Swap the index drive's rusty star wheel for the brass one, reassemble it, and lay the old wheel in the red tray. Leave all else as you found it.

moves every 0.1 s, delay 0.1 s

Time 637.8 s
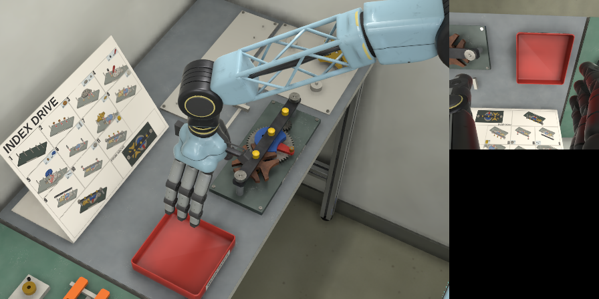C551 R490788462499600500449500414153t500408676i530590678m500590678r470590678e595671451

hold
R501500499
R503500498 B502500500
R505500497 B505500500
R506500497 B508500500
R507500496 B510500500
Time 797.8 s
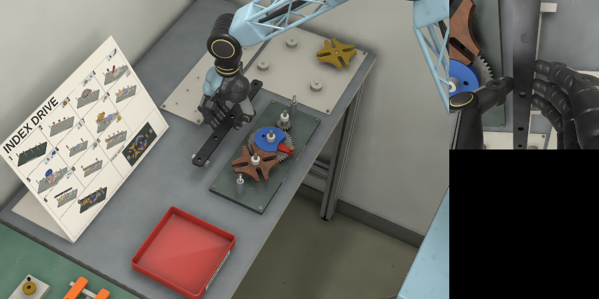C551 R501830543500600499413501550024t500474675i530521678m500521678r470521678e592691516

R492518505501499500500e490515509
R496516502
R499512500
R500509499
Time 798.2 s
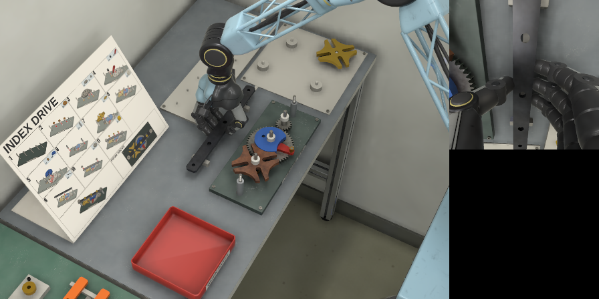C551 R497838545501600500413501549024t500474675i530521678m500521678r470521678e586699520

R500504500
hold
hold
R501499500t500520493i500488496m500488496r500488496
R501502500t500509497i500495498m500494498r500494498
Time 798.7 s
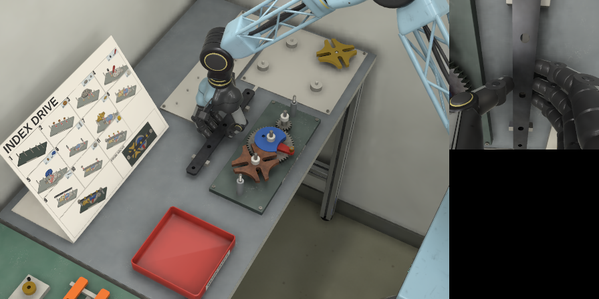C551 R497840545500600500413500549024t500474675i530521678m500521678r470521678e585700521

Rt500499500i500500501m500500501r500501500
Ri500501500m500501500
Ri500501500m500501500r500501500
Rt500500499r500501500
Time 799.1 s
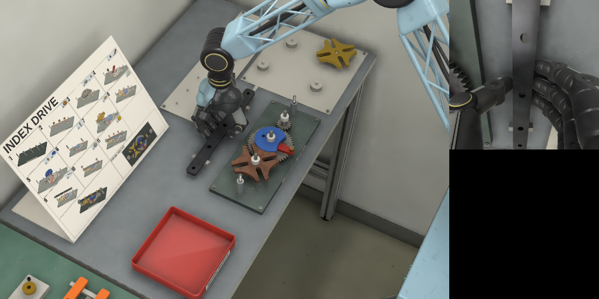C551 R497841545500600500413500549028t500472675i530522679m500522679r470523678e585700521

Rt500498500i500502500m500502500r500502500
R500499500t500494500i500507500m500507500r500507500
R501488498t500489500i500513499m500513499r500511499
R502476495t500488500i500513499m500513499r500512499
R509466486t500488501i500512500m500512500r500512500
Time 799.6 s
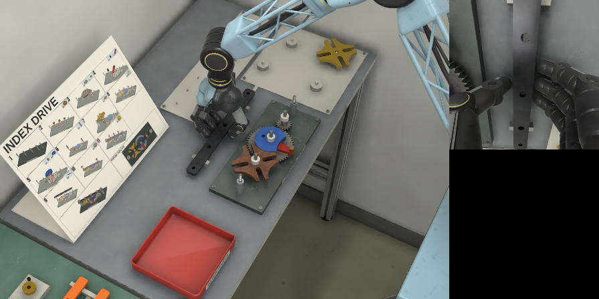C551 R498837545500600500413500549044t500465675i530531678m500532678r470531678e587697519

R516464476t500488500i500511500m500511500r500511500
R523470464t500488500i500511500m500511500r500511500e523467476
R527478456t500488500i500511500m500511500r500511500e523468474
R528484456t500487500i500511500m500511500r500512500e521471473
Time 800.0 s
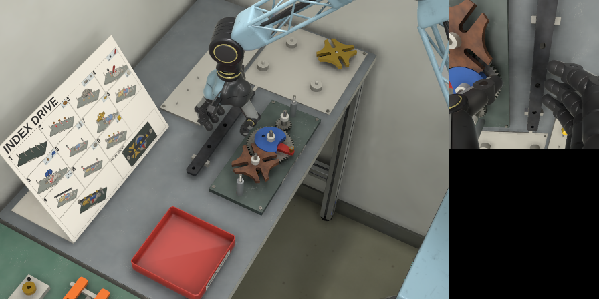C551 R504825535500600501413499549067t500453676i530543678m500543678r470543678e594686511

R526488459t500487500i500512500m500511500r500512500
R523495465t500487500i500512500m500512500r500512500
R518502472t500488500i500512500m500512500r500512500
R512509481t500488500i500511500m500512500r500512500
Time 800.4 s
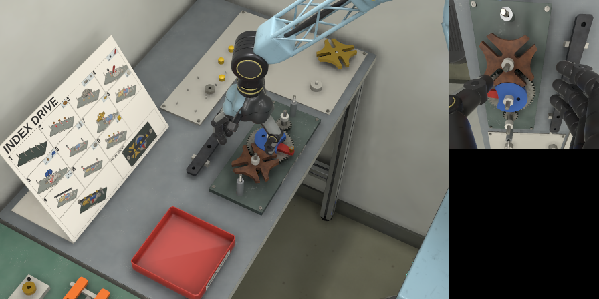C551 R515820517500600501413499549095t500439676i530557678m500557678r470557678e601675499

R506514490t500487500i500511500m500511500r500511500
R502511497t500488500i500511500m500511500r500511500
Rt500489500i500511500m500510500r500510500
hold
